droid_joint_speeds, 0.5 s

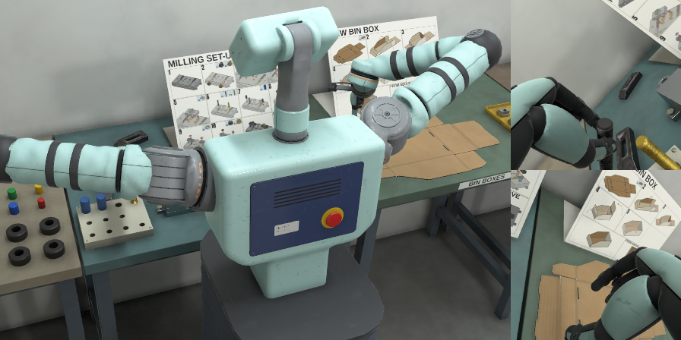R joints 118 97 -130 130 -149 74 -98, 420 -390 201, 0 0 -100, 81 -58 0, 29, tips 13 11 104, 13 68 105, 5 36 62. L joints 65 87 -93 140 14 -68 126, 425 254 145, 38 -6 -92, -92 7 -38, 3, tips 13 -29 104, 13 -50 105, 5 -38 52. Torso joints 291. Base. Camera -892 449 1135, 74 -31 -60, -36 -93 4

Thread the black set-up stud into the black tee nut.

[0.00, 0.00, 0.00, 0.00, 0.00, 0.00, 0.00, 0.64, 0.000, 0.000, 0.000, 0.000, 0.000, 0.000, 0.000, 0.000, 0.000, -0.27, 0.17, 0.24, -0.17, -0.27, 0.59, 0.77, 1.00, 0.000, 0.000, 0.000, 0.000, 0.000, 0.000, 0.000, 0.000, 0.000, 0.000, 0.000, 0.000, 0.000]
